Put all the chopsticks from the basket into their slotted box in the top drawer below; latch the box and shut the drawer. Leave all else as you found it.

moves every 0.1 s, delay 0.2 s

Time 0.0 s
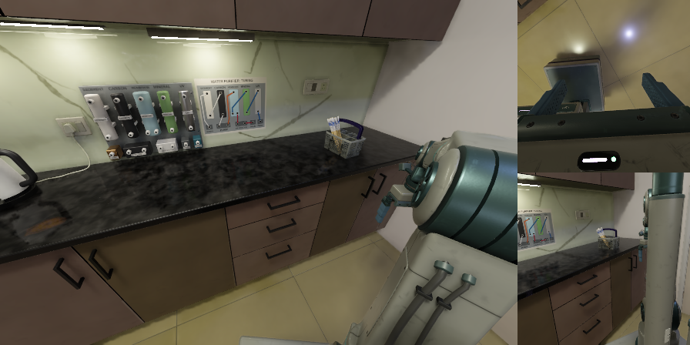C533 R613609345501600500600499493110e556530281

hold
R494500499500499500500
R484500499500496500495
R471499498500493500500
R459499497500490500496
R450499496500489500500
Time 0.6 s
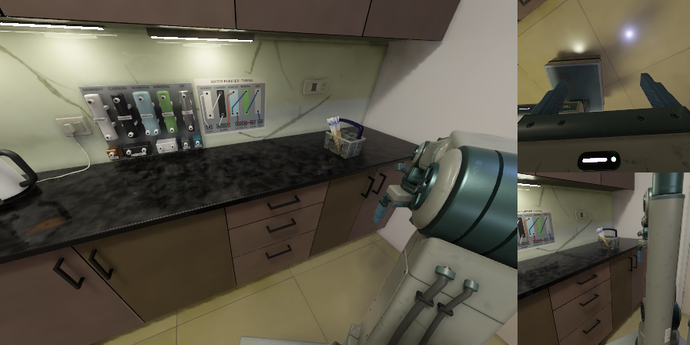C533 R608609345501600500600499497105e555529280

R445500496500488500496
R444500496500487500500
R444499496500487500497
R444499496500487501500
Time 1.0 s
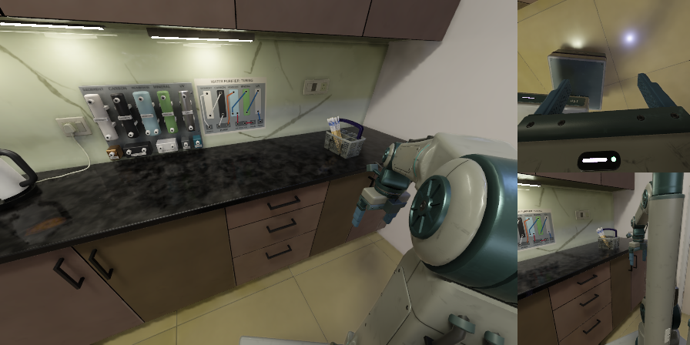C533 R584609343501600500599498516097e545527268

R443500496500487501496
R443500496500486501500
R443500496500487500496
R444500496499487500500
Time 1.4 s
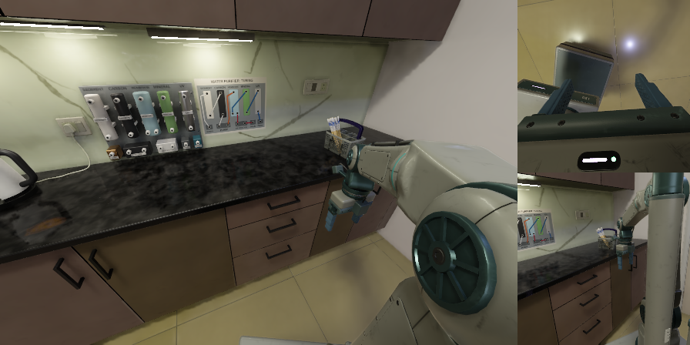C533 R560609341501600501594499535090e539526260

R444500496499487500496
R444499496500487501500
R444499496500487501496
R444500496500487501500
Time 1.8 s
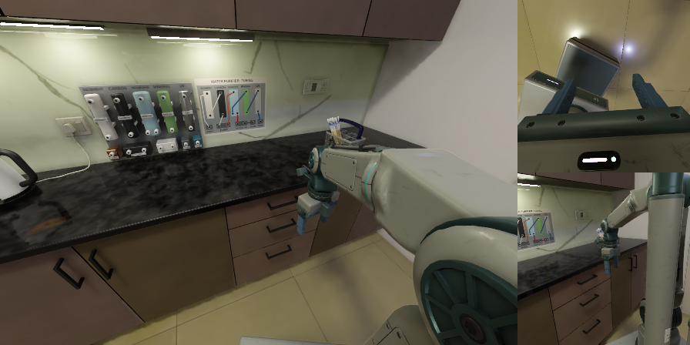C533 R540609340502600500586498550082e537526256

R444501496500487501496
R444500496500487501500
R444500496500487500497
R446500496500487500500
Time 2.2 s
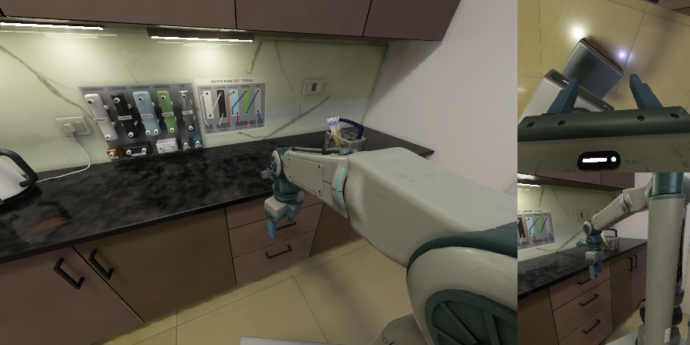C533 R516609338501600501575499566074e537526256

R450500496500488501500
R460500497500491501500
R472500498500493501500
R485499499
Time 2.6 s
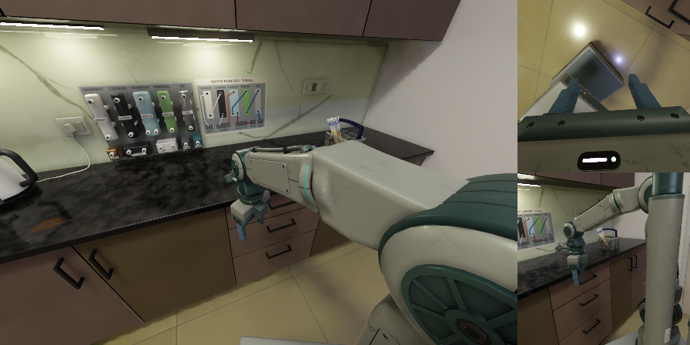C533 R492609337501600501562499579071e535526264

hold
R499500500500500500500
hold
hold
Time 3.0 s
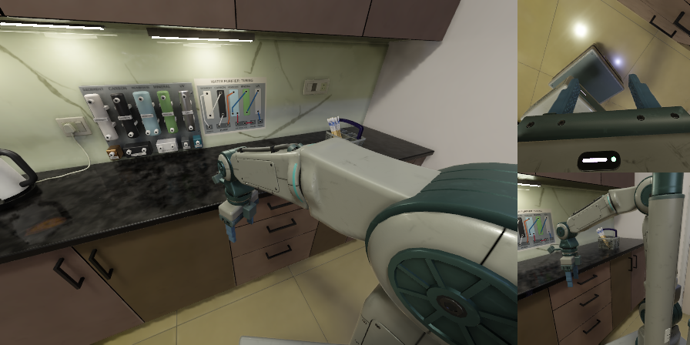C533 R488609336500600501559499581071e535526266

R501498500
R501493500e500493500
R500485500e500485500
R500479500e500479500
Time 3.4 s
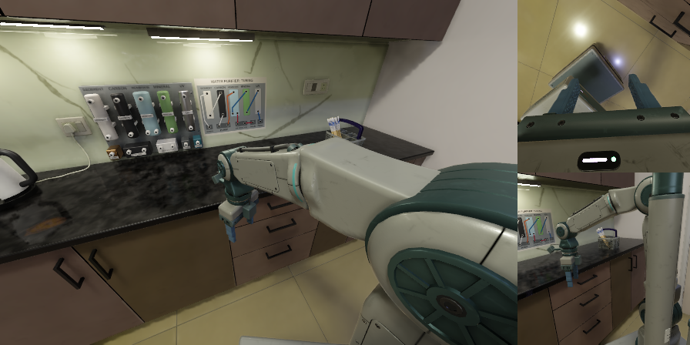C533 R488608336501600501559499581071e535526266

R500474500e500478499
R500474500e500478499
R500476500e500479500
R500479500e500479500
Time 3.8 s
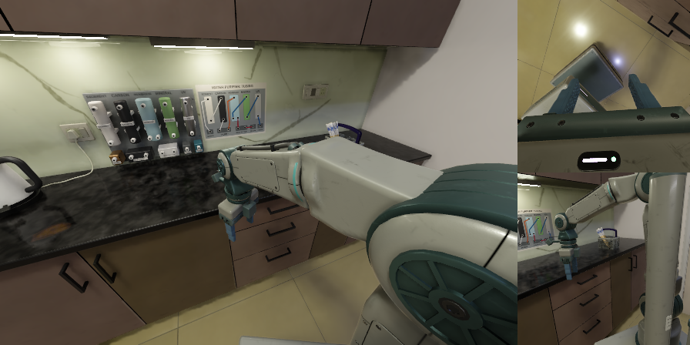C533 R488607336501600501559499581071e535527266

R500479500e500479500
R500480500e500479500
R500480500e500479500
R500480500e500479500
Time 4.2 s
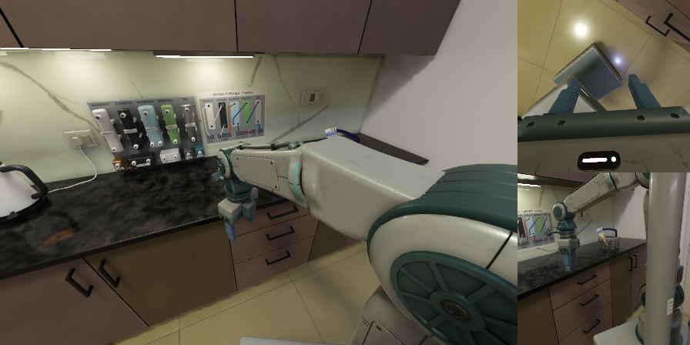C533 R488607336501600501559499581071e535527266

R501480500e500479500
R501479500e500479500
R500481500e500479501
R500486500e500479503
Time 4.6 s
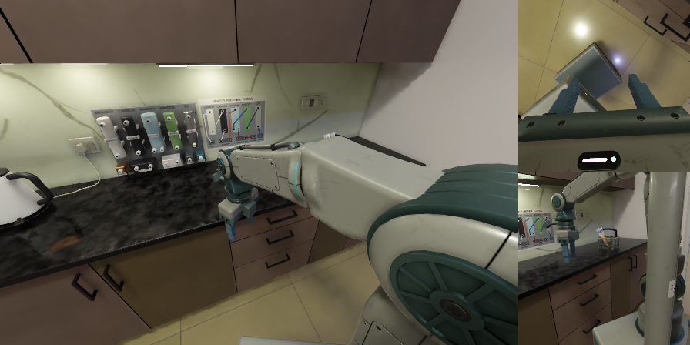C533 R488607336501600501559499581071e535526265

R500493500
R500498500
hold
hold
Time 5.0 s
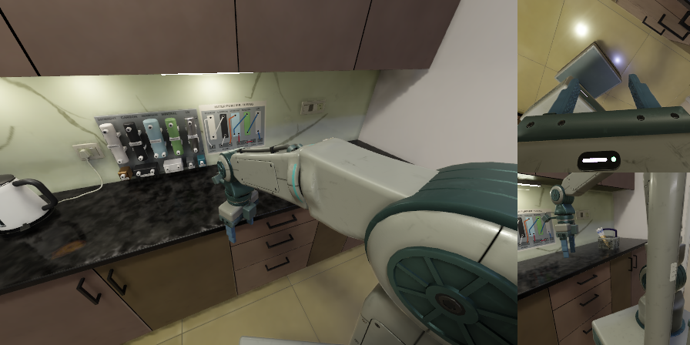C533 R488609336501600501559499581071e535526266

hold
hold
B502500497
B505500491
B509500483
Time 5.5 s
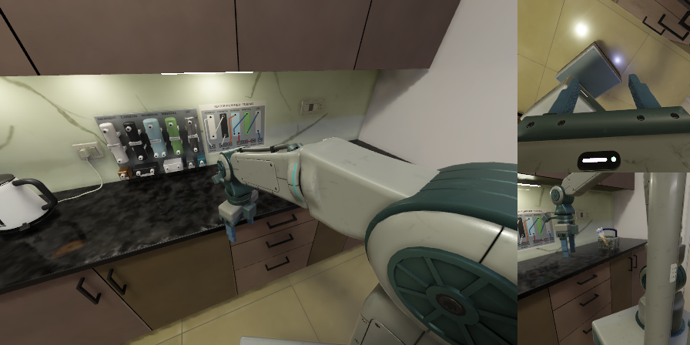C533 R488609337501600501559499581071e535526266

B514500475
B518499468
R501500501 B522499460
B526499454
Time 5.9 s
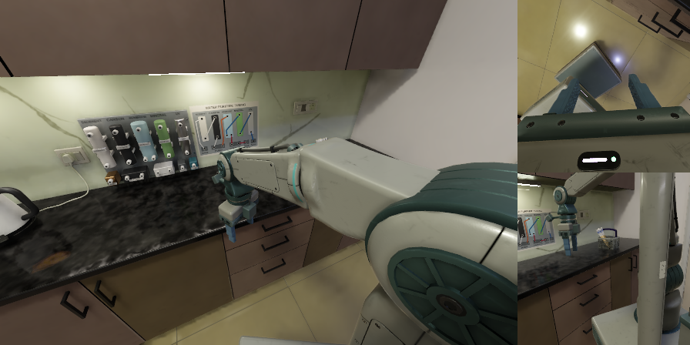C533 R488609337501600501559499581071e535526265

B530499449
B533498443
B536498437
B538497432
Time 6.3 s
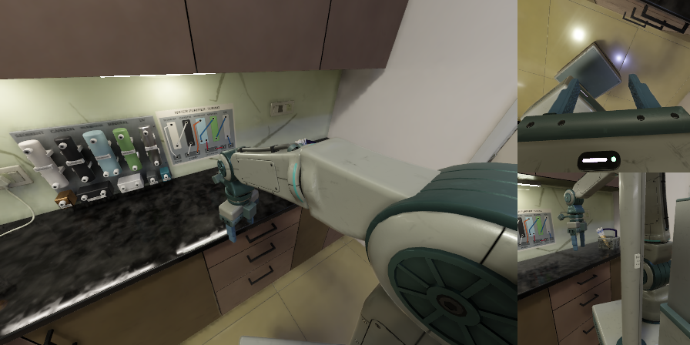C533 R488609337501600501559499581071e535526264

R501500501 B541497428
B543497424
B546497423
B547496418
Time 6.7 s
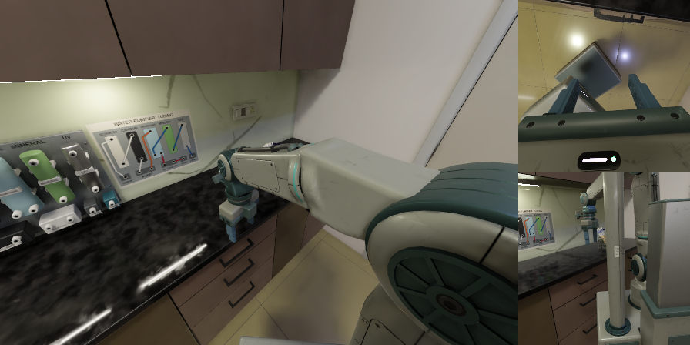C533 R489609337501600501559499581071e535526266

B548496415
B549496414
B550496416
B550496414
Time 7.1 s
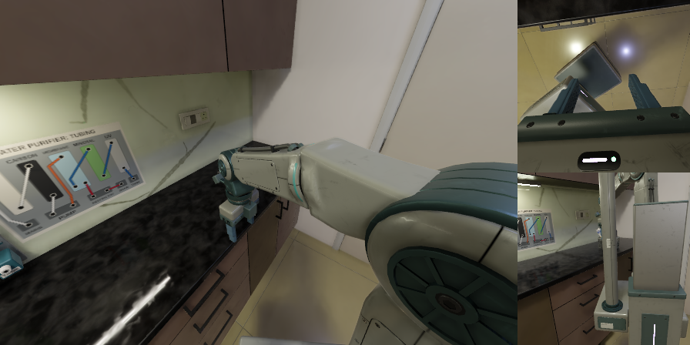C533 R489609337501600501559499581071e535526266

B549496415
B548496416
B547496418
B546496421
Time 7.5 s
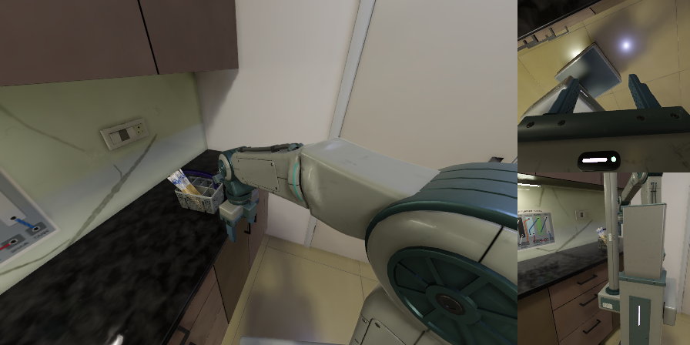C533 R489609337501600501559499581071e534526263

B544496424
B542496428
B539497433
B536497439
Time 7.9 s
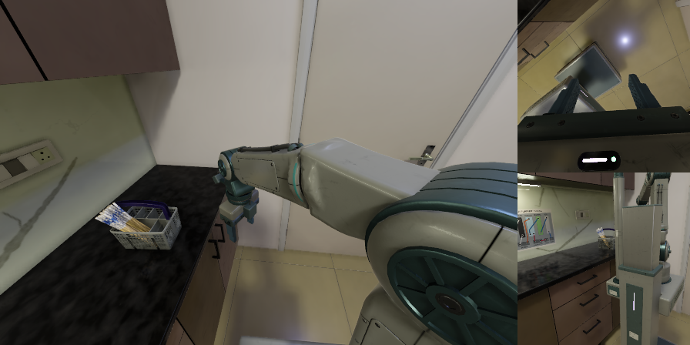C533 R489609337501600501559499581071e534526264

B533497444
B530497449
B527498457
B523498464
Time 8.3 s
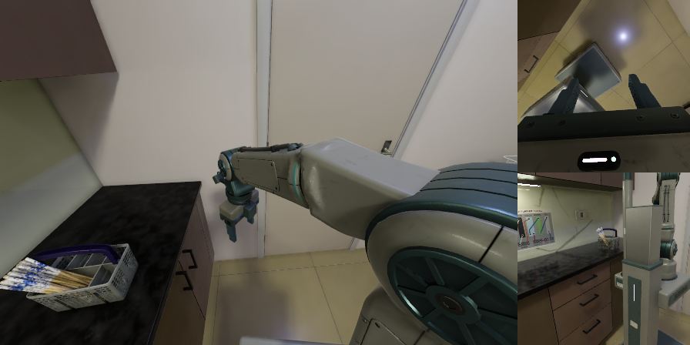C533 R488609337501600501559499581071e535526266

R499500499 B519498470
B514499476
B510499483
B506499490
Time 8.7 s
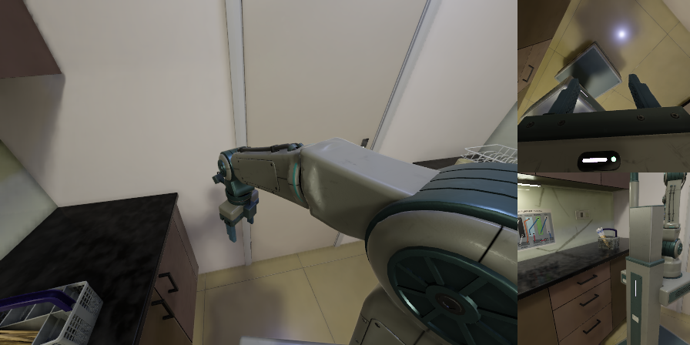C533 R488609337501600501559499581071e535526265

R500499499 B503499496
B506499505
B515499516
B527500530
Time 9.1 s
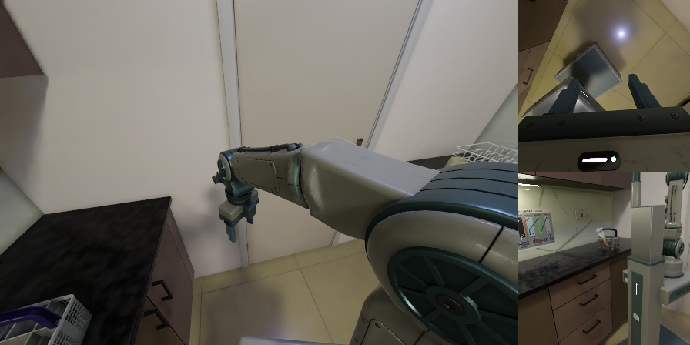C533 R488609337501600501559499581071e535526266

R500501502 B537501547
R499500500 B545502561
B552503569
R499500500 B559504576
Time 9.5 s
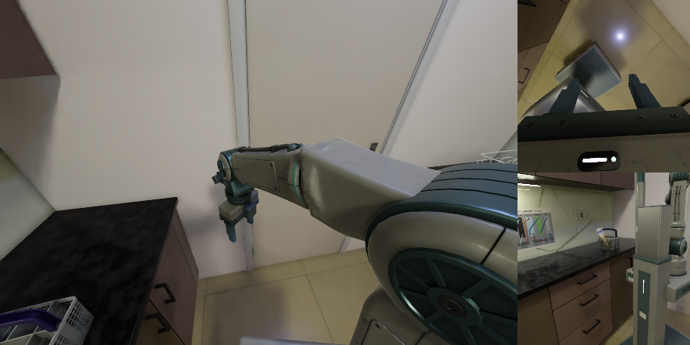C533 R488609336500600501559499581071e535526266

B565506581
R499501500500499500500 B569507585
B570507585
B570507582
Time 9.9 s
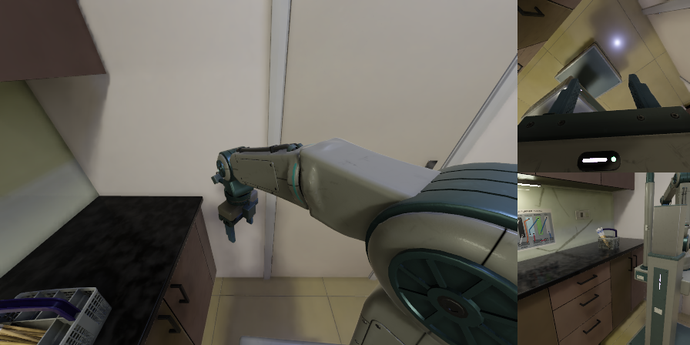C533 R488609336500600501559499581071e535526263

B570507579
B568507576
B563506569
R500499500 B557506561
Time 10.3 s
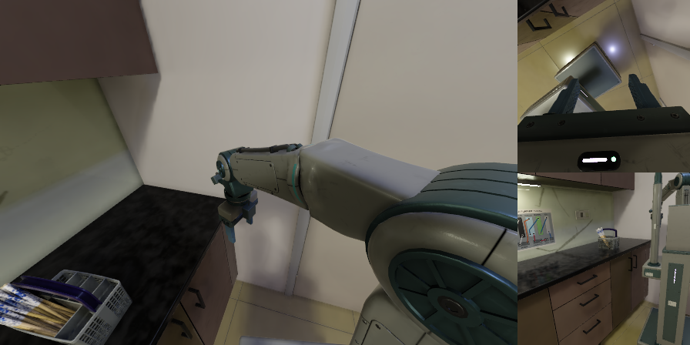C533 R488609336500600501558499581071e535526262

B550505552
B542504542
B533503530
R501500499 B523503520
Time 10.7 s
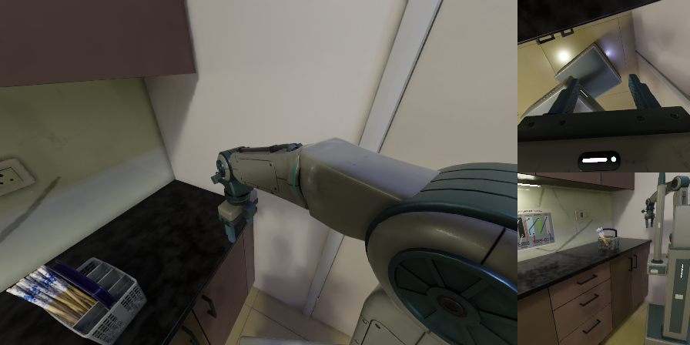C533 R488609336501600501558499581071e535526264

R501500499500501500500 B513502511
R501500499 B504502503
B500502506
B499502515
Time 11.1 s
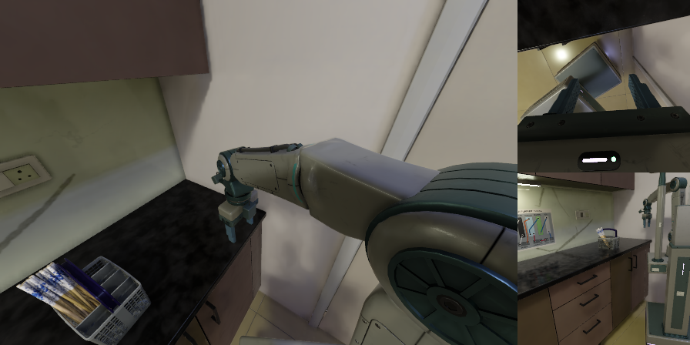C533 R488609336501600501559499581071e535526266

B499502527
B500502536
B500502543
R499500500 B500502549
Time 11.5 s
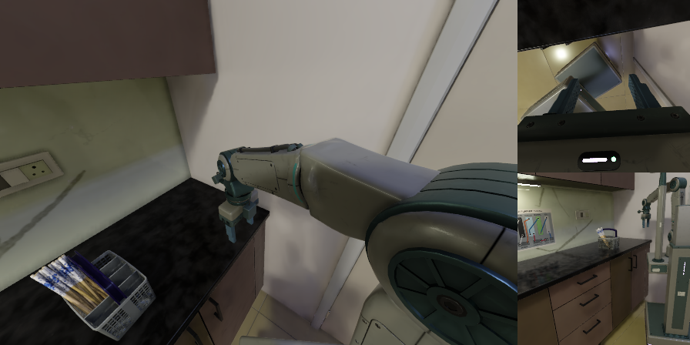C533 R488609336501600501559499581071e535526266

B500502553
B500502560
B500502565
B500502571
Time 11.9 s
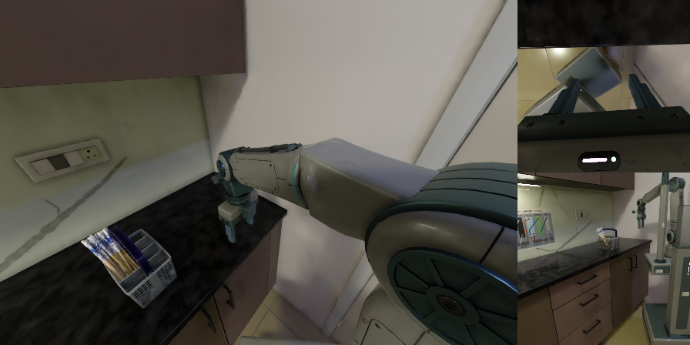C533 R488609336501600501559499581071e535526266

R500499500500499500500 B500502576
B499502579
B499502582
R500500499 B499502585
